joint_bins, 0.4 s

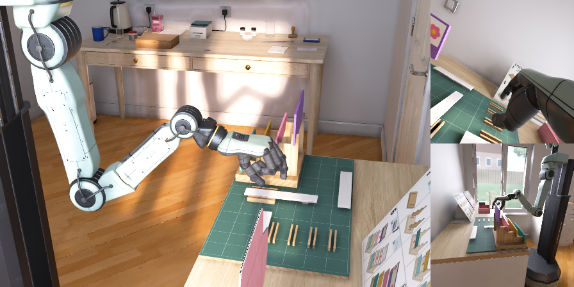R joints 2 2 132 -3 -71 8, 617 -14 151, 45 1 -89, 88 -17 44, 26, tips 20 25 148, 20 87 150, 8 52 89, -13 48 79. Torso joints 621. Base. Camera 594 -1201 793, -9 90 -42, 100 9 -2

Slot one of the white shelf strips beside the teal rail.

168 128 119 164 115 94 57 128 128 128 128 128 128 128 128 128 128 128 128 128 128 128 128
